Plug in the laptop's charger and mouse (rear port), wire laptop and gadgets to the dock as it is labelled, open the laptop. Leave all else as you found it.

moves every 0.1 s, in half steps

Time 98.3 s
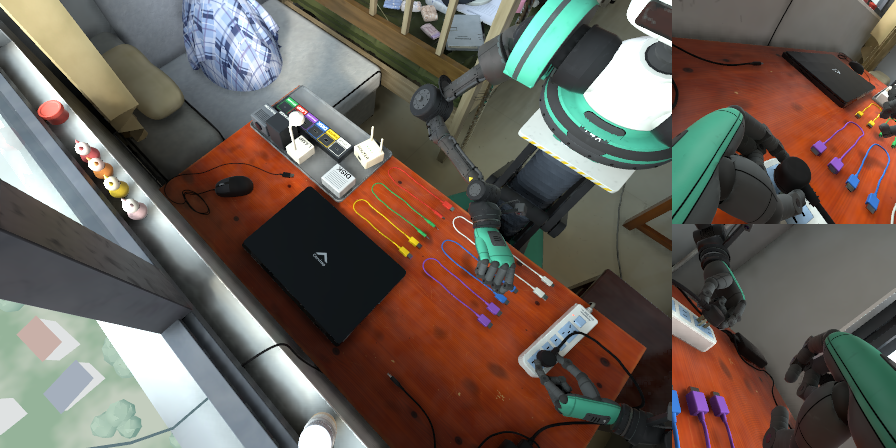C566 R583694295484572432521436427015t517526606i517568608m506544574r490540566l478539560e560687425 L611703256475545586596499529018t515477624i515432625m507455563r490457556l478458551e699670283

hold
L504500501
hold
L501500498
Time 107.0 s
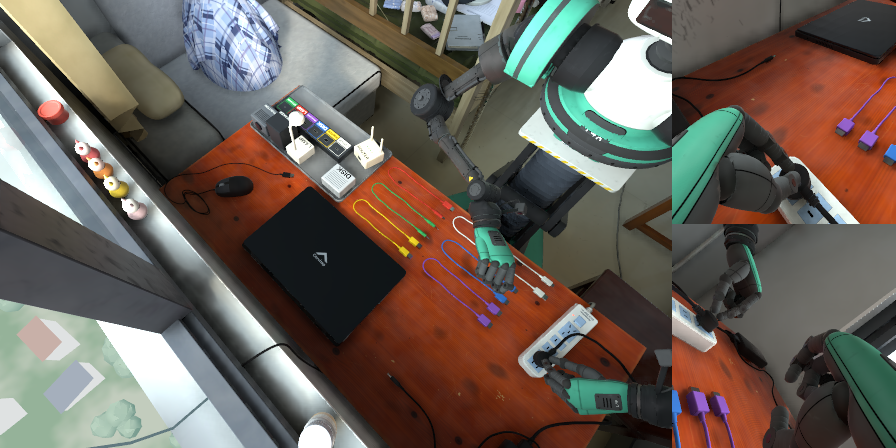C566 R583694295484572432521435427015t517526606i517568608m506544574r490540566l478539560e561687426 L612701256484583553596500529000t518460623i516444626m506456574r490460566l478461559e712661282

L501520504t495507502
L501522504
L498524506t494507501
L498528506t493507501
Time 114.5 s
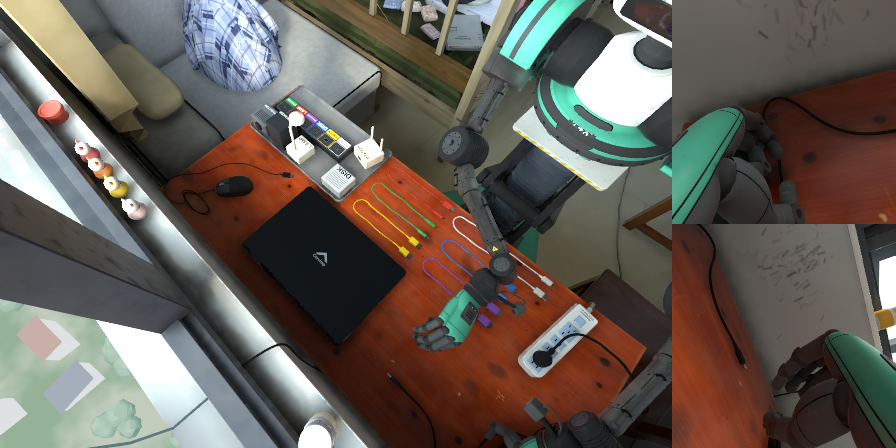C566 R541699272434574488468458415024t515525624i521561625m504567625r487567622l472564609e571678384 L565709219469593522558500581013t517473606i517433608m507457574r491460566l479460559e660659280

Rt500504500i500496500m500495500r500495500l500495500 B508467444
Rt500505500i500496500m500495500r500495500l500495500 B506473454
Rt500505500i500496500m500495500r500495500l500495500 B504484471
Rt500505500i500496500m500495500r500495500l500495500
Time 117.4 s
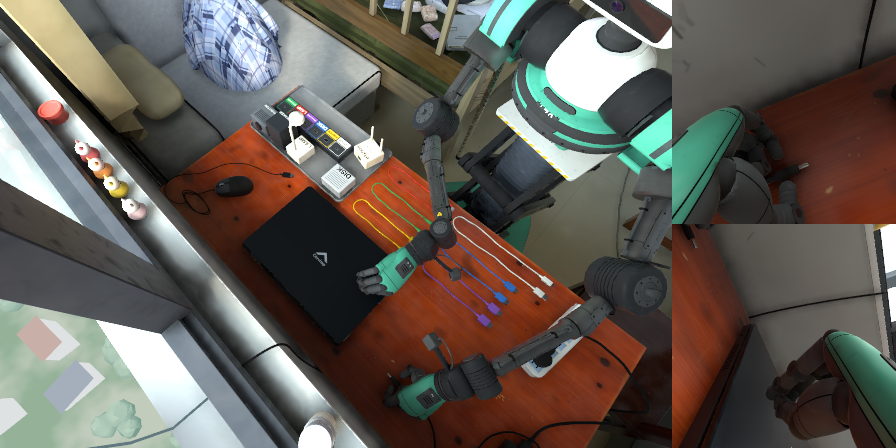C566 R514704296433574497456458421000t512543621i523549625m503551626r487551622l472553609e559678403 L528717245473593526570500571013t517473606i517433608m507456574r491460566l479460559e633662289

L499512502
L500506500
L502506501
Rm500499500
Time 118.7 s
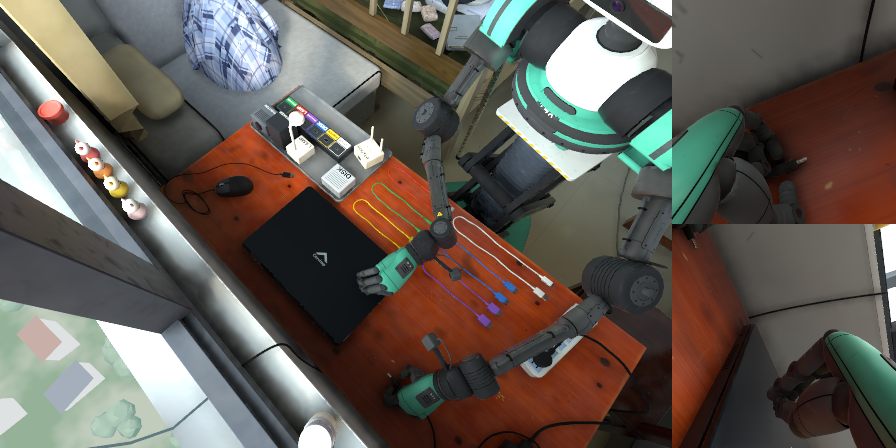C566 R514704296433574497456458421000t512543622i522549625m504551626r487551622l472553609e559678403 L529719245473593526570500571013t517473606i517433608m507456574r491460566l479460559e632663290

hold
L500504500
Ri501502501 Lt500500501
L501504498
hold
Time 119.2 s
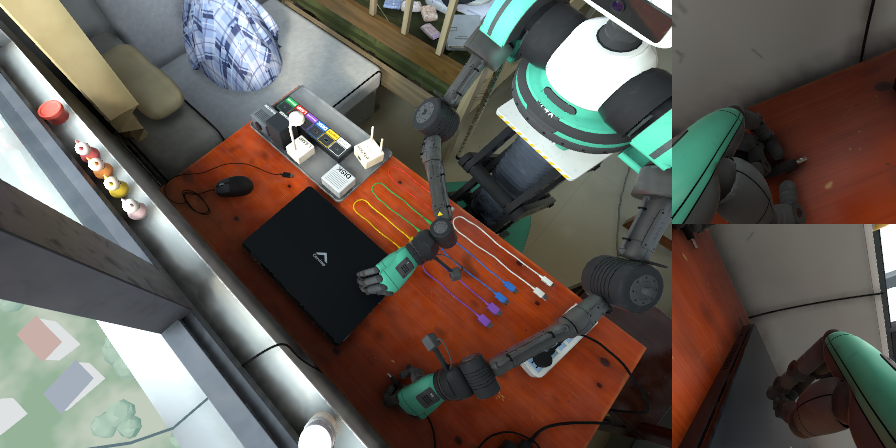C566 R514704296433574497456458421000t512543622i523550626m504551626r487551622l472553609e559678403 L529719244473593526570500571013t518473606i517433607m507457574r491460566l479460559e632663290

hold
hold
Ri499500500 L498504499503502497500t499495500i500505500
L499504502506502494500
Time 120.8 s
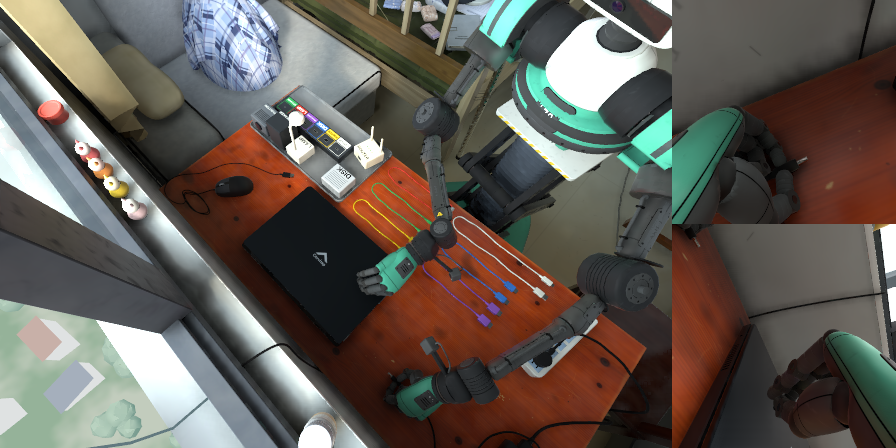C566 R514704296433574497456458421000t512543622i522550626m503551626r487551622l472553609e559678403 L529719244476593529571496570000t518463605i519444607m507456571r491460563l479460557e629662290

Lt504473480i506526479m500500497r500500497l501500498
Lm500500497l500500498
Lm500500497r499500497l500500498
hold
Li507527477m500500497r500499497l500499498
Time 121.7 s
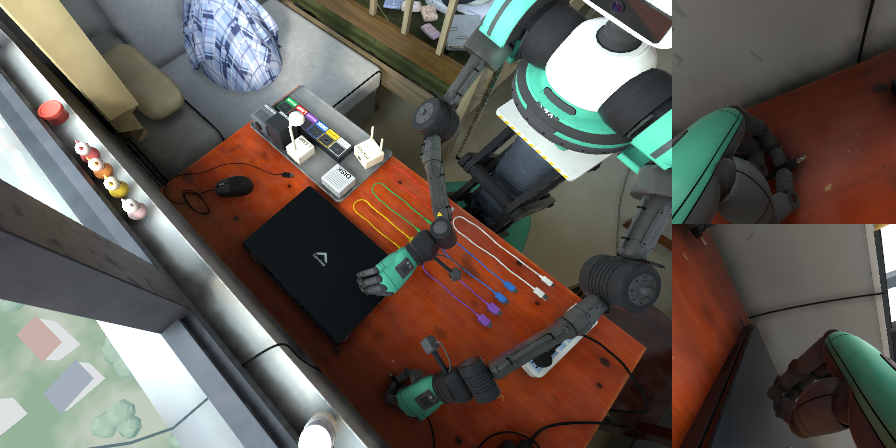C566 R514704296433574497456458421000t512543622i522550626m503551626r487551622l472553609e559678403 L529717245476593529571496570000t518462605i519444607m507456564r491459557l479459553e630661290

L467470544484502497500t502481487i505522483m500499498r500499498l500499498
Ri500498499 L465494544486502498500t501485491i504519487m500499497r500499498l500499498
L476518530492502500500t500489493i503515490
L487522515m500499499r499499499
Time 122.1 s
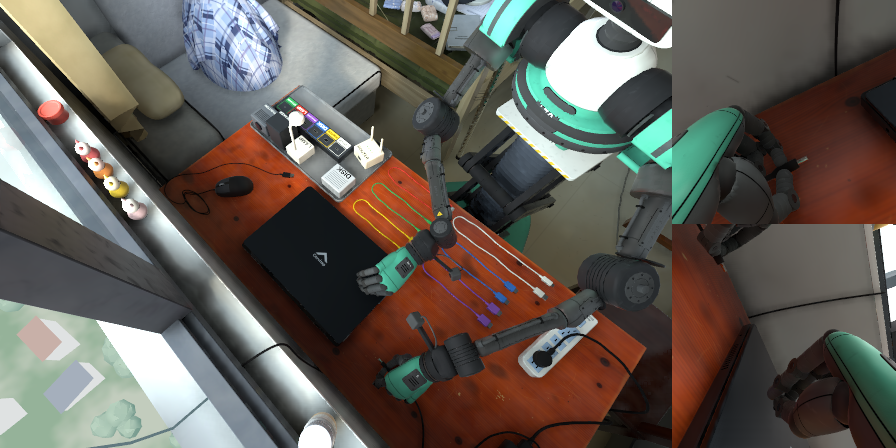C566 R514704296433574497456458421000t512543622i522550625m503551626r487551622l472553609e559678403 L522715252478595521572501570000t518462605i519444608m507455561r490458555l478458550e629662291

Lt501489494i503514491m500500501r500499500
Ll500500501
hold
hold
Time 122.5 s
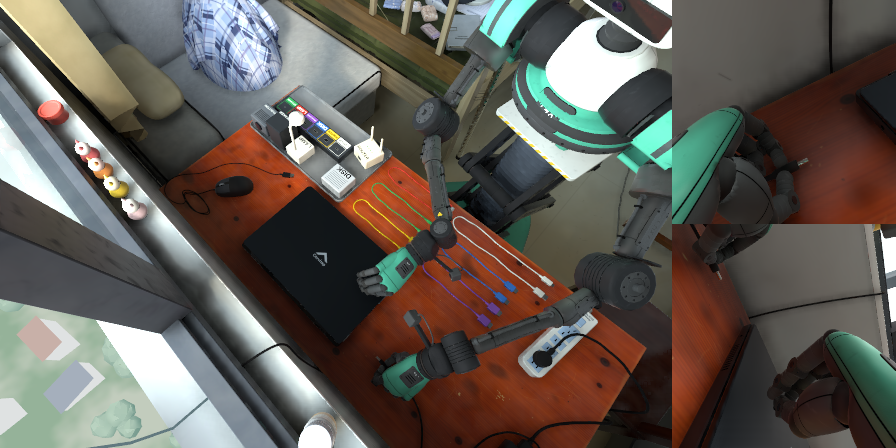C566 R514704296433574497456458421000t512543622i522550625m503551626r487551622l472553609e559678403 L522716253478595521572501569000t518463606i519445607m507455562r490457555l478458550e628662291

hold
Ri499498500
hold
L499500502
R500504500 L493500508499498497500
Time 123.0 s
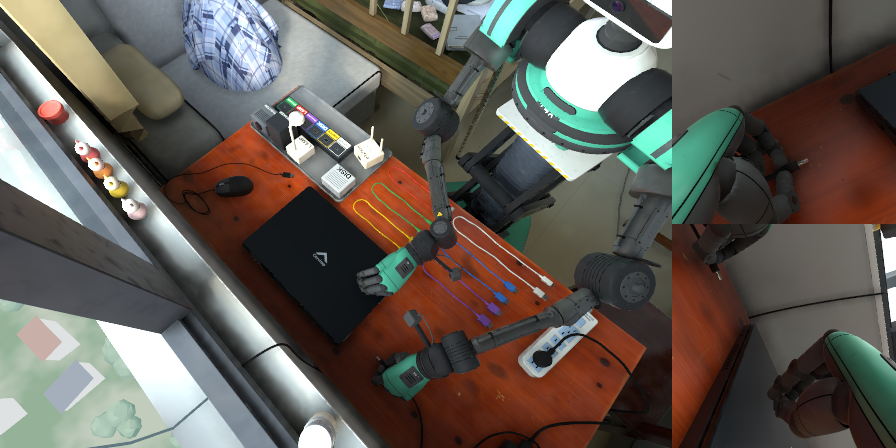C566 R514704296433574497456458421000t512543622i521550625m503551626r487551622l472553609e559678403 L522716253478595521572501570000t518463606i519445607m507455562r490457555l478458550e628662291

R500510500e494494500 L484502518
R500512500e490492499 L475502526499498497500
R499512502e490492499 L470504530499496497500
R499516502e494494500 L467504534499496497500
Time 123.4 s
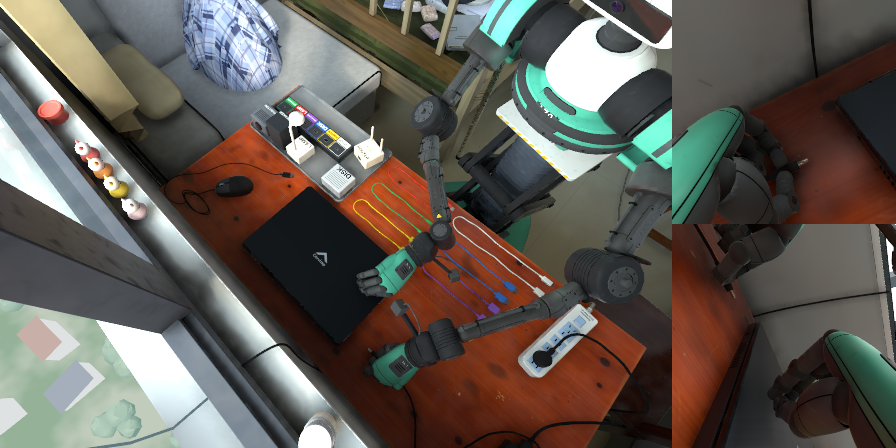C566 R514707296433574497456458421000t512543622i521550625m503551626r487551622l472553609e557677403 L516717258480596520570500571000t518464606i519445607m507455562r490457555l478458550e624662294

R499518502e494494498 L468504534499496497500
R500516500e494494498 L468504534499496497500
R500516500e494494498 L470504530499496497500
R500520500e497494497 L475504526
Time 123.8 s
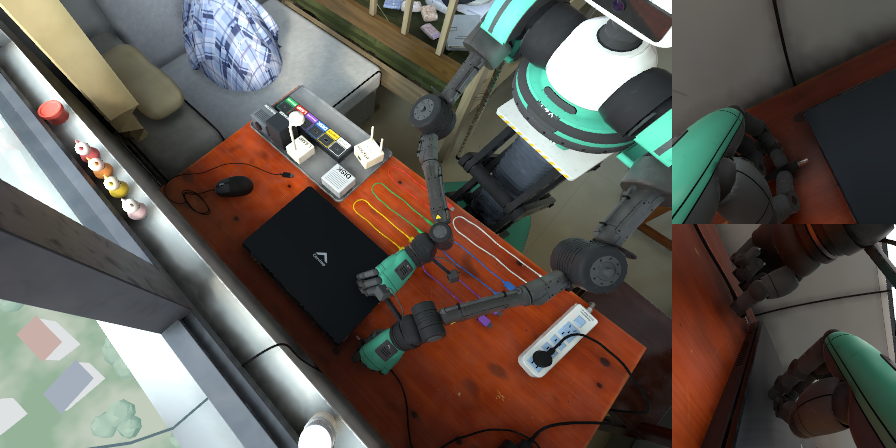C566 R514708296433574496457457421000t512543622i521550625m503551626r487551622l472553609e556675403 L510717265481596519568500573000t518464606i519445607m507455562r490457555l478458550e617661298

R499524502503500499500e497496497 L482504517
L489502507
hold
hold
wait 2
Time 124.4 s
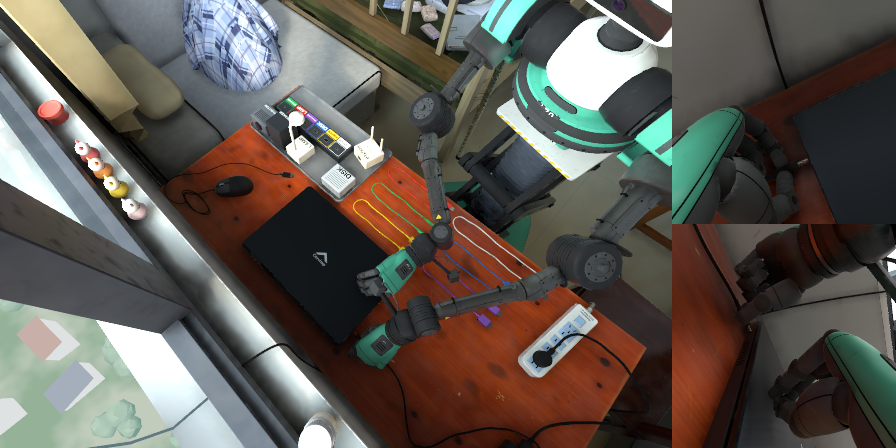C566 R514708296432573496457456421000t512543622i521551626m503551626r487551622l472553609e555674403 L508718267481596518568500573000t518464606i519445607m507455562r490457555l478458550e615661300

L497502497
L495504494
hold
L497504497
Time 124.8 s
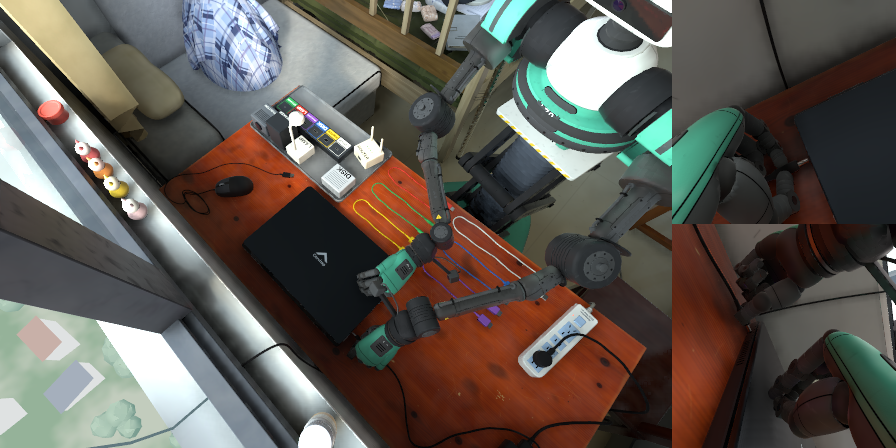C566 R514708296432573496457456421000t512543622i521551626m503551626r487551622l472553609e555674403 L508718266481596518568500573000t518464606i519445607m507455562r490457555l478458550e614661300

hold
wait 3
R498526499
Re499496496
R498528499
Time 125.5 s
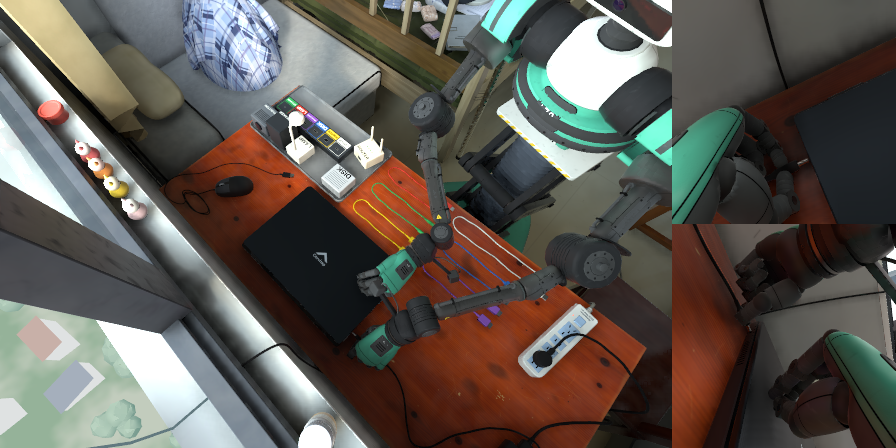C566 R514708296432573496457456421000t512543622i521551626m503551626r487551622l472553609e555673403 L508718267481596518568500573000t518464606i519445607m507455562r490457555l478458550e614661300

hold
Rm500499499
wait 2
L495504496500502500500
L494504494502504501500
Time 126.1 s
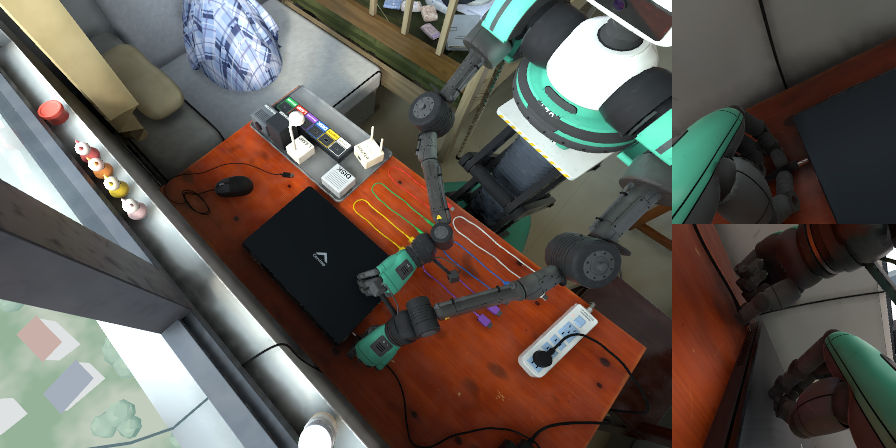C566 R514708296432573496457456421000t512543622i521551626m503551625r487551622l472553609e555673403 L508718266481596518569500573000t518464606i519445607m507455562r490457555l478458550e614660300

L493504496
L494504498i503514490m500500501
L494504500500500500500
L494504500
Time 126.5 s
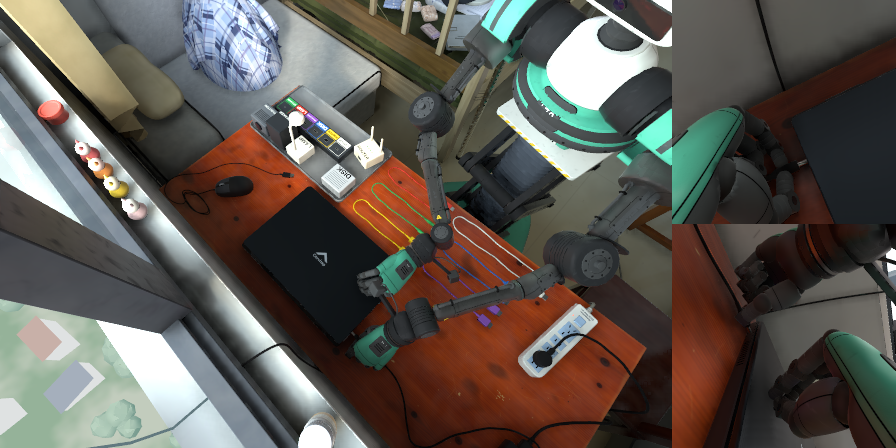C566 R514708296432573496457456421000t512543622i521551626m503551625r487551622l472553609e555673403 L507718267480596519569500572000t518464606i519445607m507455562r490457555l478458550e613660301

L493504502
L493504502
L491504503t501485492i503517488r499500501
L490502505t502482490i504519485
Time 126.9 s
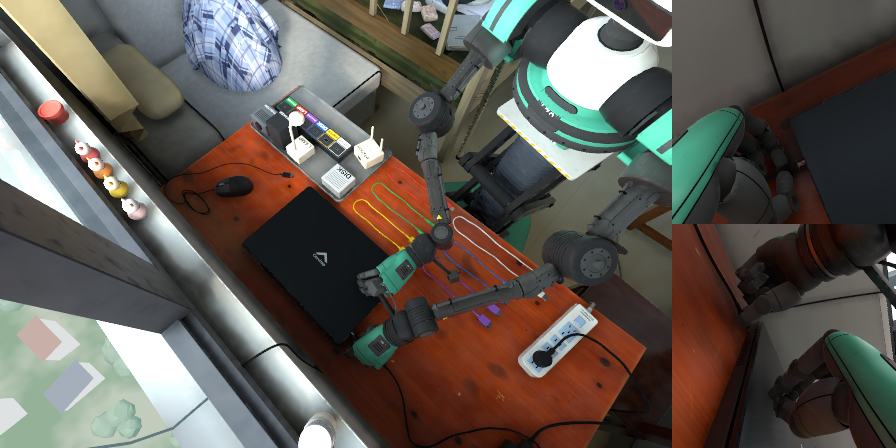C566 R514708296432573496457456421000t512543622i520550626m503551625r487551622l472553609e555673403 L507718267480596519569500572000t517463606i519445608m507455563r490457556l478458551e613660301

R498528499503500497500 L490502505t503479487i505521482
L490504505t504476484i506523479
L487504507t505474482i507525477
L487504507t505473480i507526475
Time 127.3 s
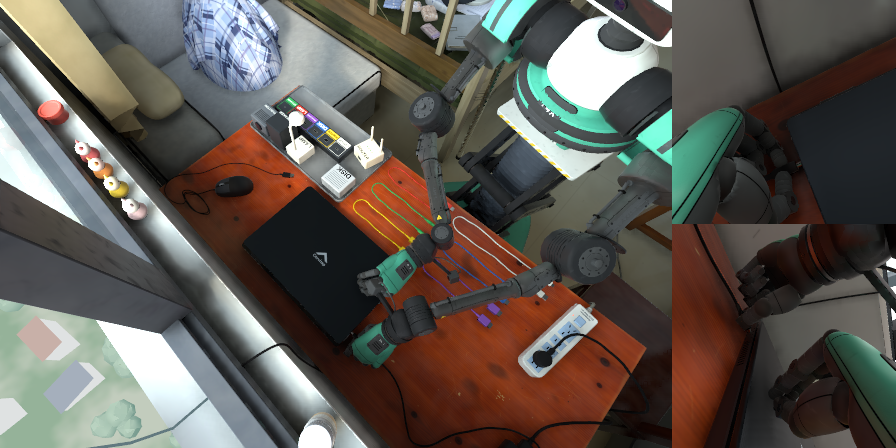C566 R514708296432573496457456421000t512543622i520551626m503551625r487551622l472553609e555673403 L506718268480596519569500572000t516463606i519445607m507455563r489457556l478458551e612660302

L487502508
L487502508t505474481
L484502510
L484502512
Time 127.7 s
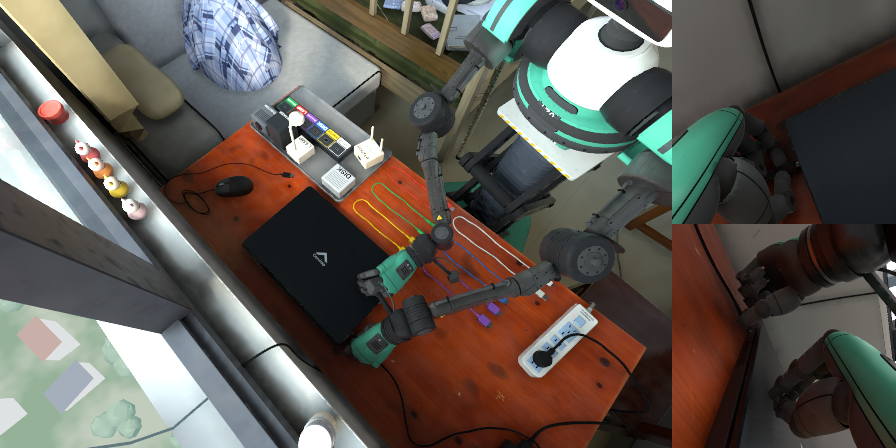C566 R514708296432573496457456421000t512543622i520551626m503551625r487551622l472553609e555673403 L506718268480596519569500572000t515462605i519444607m507455563r489457556l478458551e611660303

L483500514
L483500514
L483502516
L482502517
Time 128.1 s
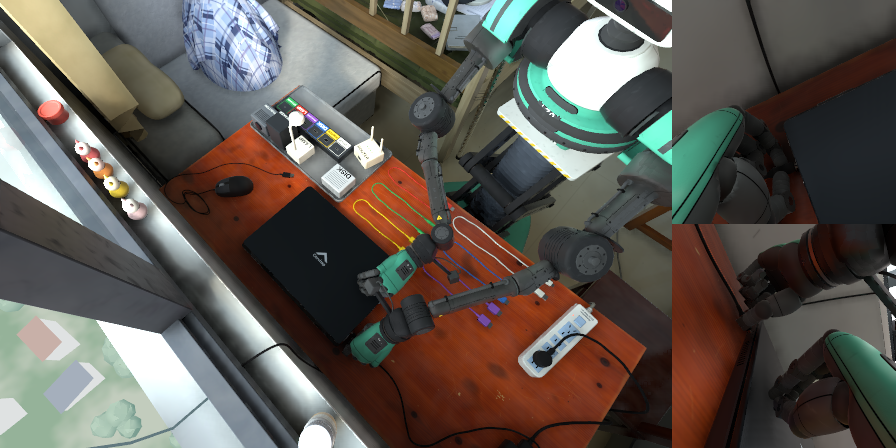C566 R514708296432573496457456421000t512543622i520550626m503551625r487551622l472553609e555673403 L505718268480596519569500573000t514462605i519444607m507455563r489457556l478458551e610659303

L480500519
R496504499500500500500 L496504499500500500500
L498502499t508474479i507526477
hold
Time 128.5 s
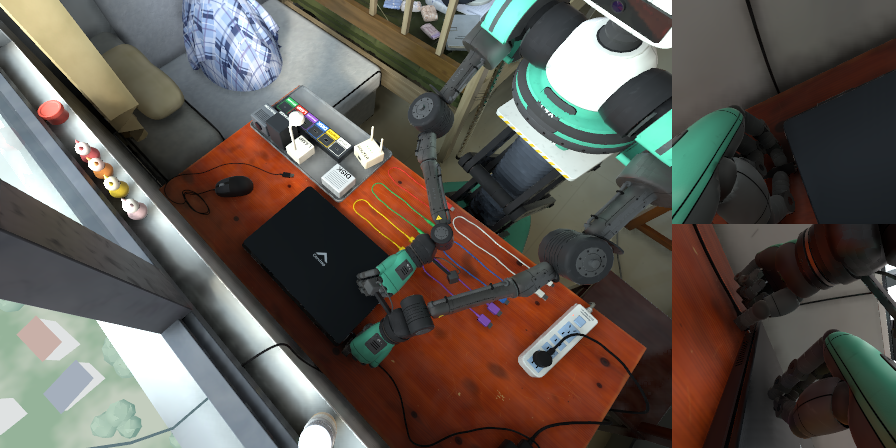C566 R514708296431573496457455422000t512543622i521550625m503551625r487551622l472553609e554673403 L505718268480596519569500573000t514462605i519445607m507455563r489457556l478458551e611660303

hold
hold
hold
hold
L499500504
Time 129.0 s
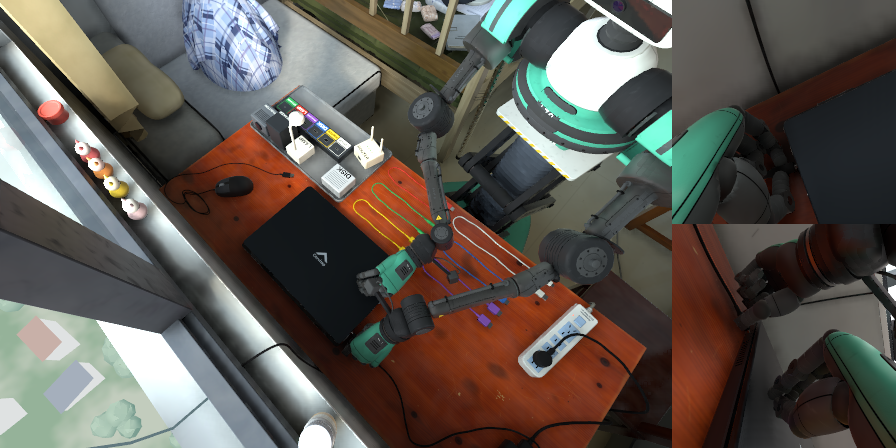C566 R514708296431573496457455422000t512543622i521550625m503551625r487551622l472553609e554673403 L505718268480596519569500573000t514462605i519444607m507455563r489457556l478458551e611660303

L499498504500496500500
L498498506500494500500
L500498506
L498500508500498500500
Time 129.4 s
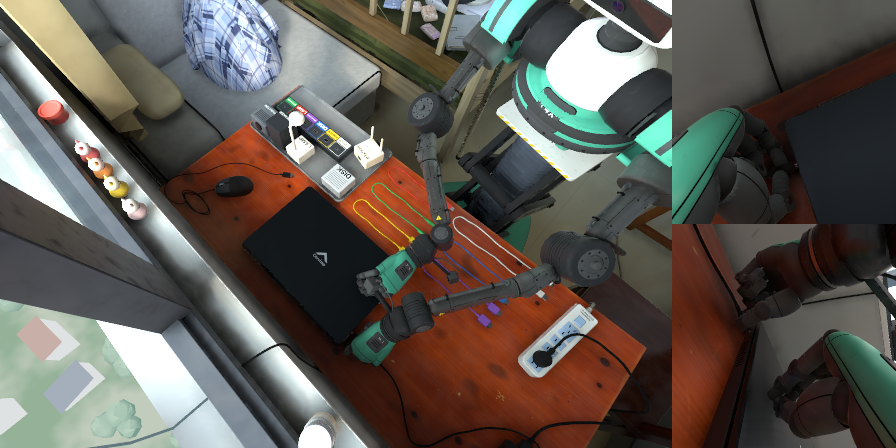C566 R514708296431573496457455422000t512543622i521549625m503551625r487551622l472553609e554673403 L506718268480596518567500575000t514461605i519444607m507455563r489457556l478458551e613660302

L495500509500498500500
L495500511500498500500
L492500512502498501500
L491500514
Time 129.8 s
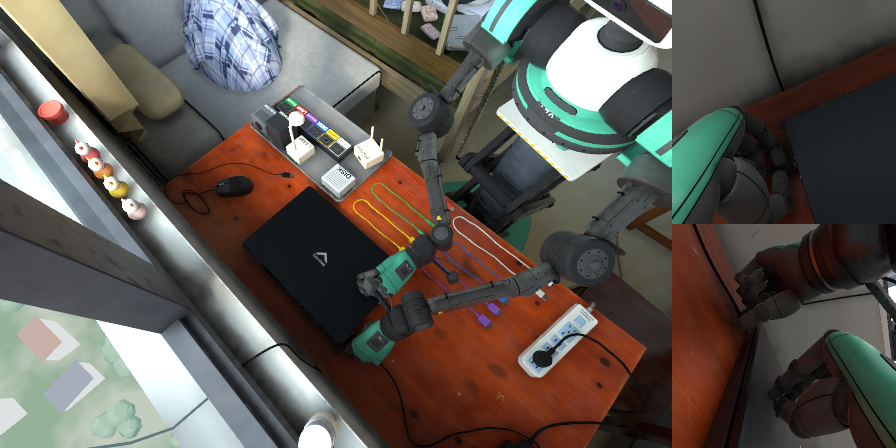C566 R514708296431573496457455421000t512543622i521550625m503551625r487551622l472553609e554673403 L506718268479596518565500576000t514461605i519444607m507455563r489457556l478458551e612661302

L491498516500498500500
L490498518
L488498519
L487498521500500500500
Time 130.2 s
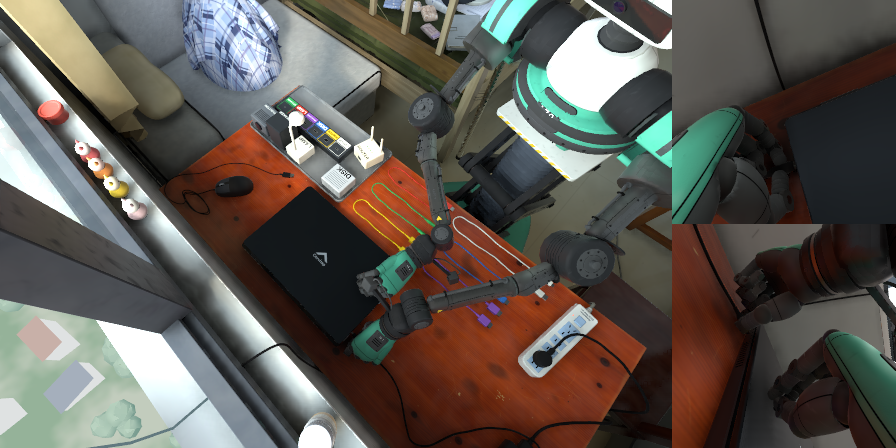C566 R514708296431572496457455421000t512543622i521550625m503551625r487551622l472553609e554673403 L506718269480596517563500577000t514461605i519444607m507455563r489457556l478458551e612661302

L485498522
L484498524501500503500
L483498526501500503500
hold
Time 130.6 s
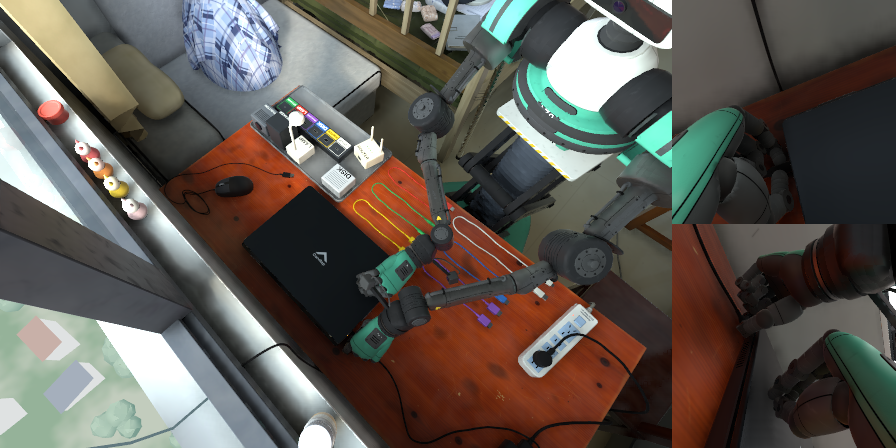C566 R514708296431572496457455422000t512543622i521550626m503551625r487551622l472553609e554673403 L505718270479596517562500578000t514461604i519443607m507455563r489457556l478458551e612661303

hold
hold
Rt500501500
hold
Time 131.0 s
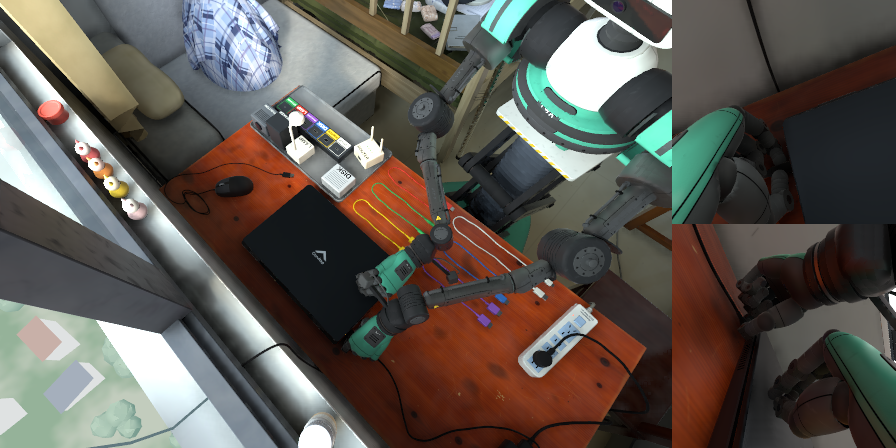C566 R513708296431573496457455422000t512543622i521550626m503551625r487551622l472553609e554673403 L504718271479596517562499578000t514461604i519443607m507455563r489457556l478458551e611661303

hold
hold
Rm501498499 L497500510t505482488i504520487
L498500506500500500500t501495498i501506498
